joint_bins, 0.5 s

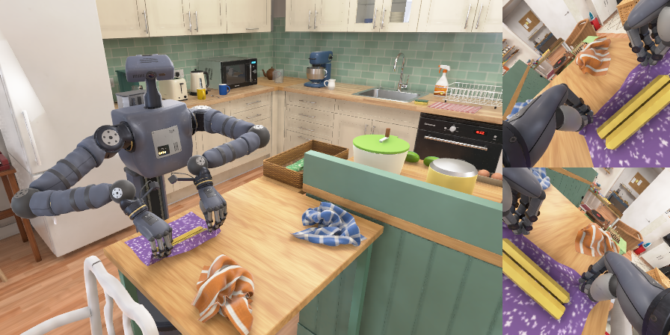R joints 32 68 -34 123 53 -62 37, 508 -282 43, 10 8 -99, 98 19 11, 0, tips 15 40 124, 21 50 126, 4 51 124, -13 47 121, -28 49 109. L joints 86 9 -96 103 40 -78 90, 509 -106 42, 10 -8 -99, -97 22 -12, 0, tips 14 -40 125, 20 -51 126, 3 -49 125, -13 -47 122, -28 -49 109. Torso joints 640. Base. Camera 1286 -701 679, -64 66 -40, 72 69 -2

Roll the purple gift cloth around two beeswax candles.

124 132 130 133 124 133 132 0 128 128 128 128 128 128 128 128 128 128 128 128 128 128 128 128 129 128 131 125 126 130 0 128 128 128 128 128 128 128 128 128 128 128 128 128 128 128 128 128 128 128
